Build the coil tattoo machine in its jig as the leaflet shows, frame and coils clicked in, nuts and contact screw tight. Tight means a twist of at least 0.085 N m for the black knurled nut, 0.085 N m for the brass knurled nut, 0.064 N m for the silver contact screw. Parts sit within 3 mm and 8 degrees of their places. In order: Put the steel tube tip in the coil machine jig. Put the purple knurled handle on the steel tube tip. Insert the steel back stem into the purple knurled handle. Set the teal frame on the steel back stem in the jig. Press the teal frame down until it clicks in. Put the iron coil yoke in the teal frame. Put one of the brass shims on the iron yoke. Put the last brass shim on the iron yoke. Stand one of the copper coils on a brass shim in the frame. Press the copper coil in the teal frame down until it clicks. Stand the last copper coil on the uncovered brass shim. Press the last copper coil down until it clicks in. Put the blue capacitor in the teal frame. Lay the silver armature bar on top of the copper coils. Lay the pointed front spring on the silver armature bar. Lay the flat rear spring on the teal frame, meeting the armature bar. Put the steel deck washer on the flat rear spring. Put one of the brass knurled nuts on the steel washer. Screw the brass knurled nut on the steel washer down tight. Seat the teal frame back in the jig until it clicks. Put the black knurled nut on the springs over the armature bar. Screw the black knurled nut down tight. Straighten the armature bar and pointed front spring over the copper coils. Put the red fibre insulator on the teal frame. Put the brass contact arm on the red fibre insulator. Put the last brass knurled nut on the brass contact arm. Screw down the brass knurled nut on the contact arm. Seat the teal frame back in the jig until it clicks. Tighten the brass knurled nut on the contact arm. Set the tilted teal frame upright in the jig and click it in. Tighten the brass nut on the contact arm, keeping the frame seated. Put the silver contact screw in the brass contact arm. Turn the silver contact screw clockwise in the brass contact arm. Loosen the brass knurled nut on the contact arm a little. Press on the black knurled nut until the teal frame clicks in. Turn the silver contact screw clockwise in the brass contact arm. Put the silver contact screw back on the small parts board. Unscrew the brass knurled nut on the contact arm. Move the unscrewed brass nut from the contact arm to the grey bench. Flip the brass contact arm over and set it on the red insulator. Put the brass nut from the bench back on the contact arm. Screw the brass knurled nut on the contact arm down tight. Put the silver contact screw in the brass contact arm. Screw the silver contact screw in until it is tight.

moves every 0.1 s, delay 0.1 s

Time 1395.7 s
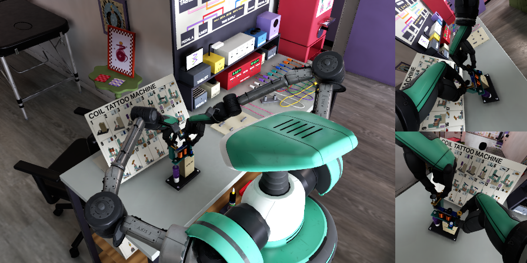C541 R491722498470590468423497564003t515535624i516560625m506545563r490543556l478542551e601643496 L473712487502600503451504413000t514464623i517443625m506455563r490457556l478458551e441683386

hold
L501499500500494500500
L501499500500489500500
L501499499501491500500
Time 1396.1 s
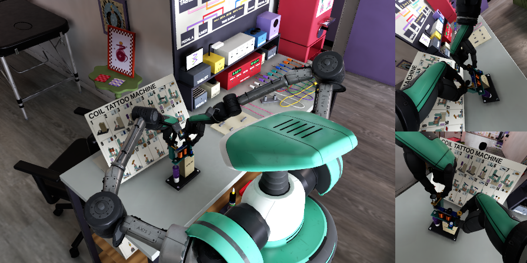C541 R491722498470590468423497564003t515535624i516560625m506545563r490543556l478542551e601643496 L473712487502600503456504410000t517464624i516443625m506455563r490457556l478458551e441682386

hold
L502499500500499500500
hold
hold
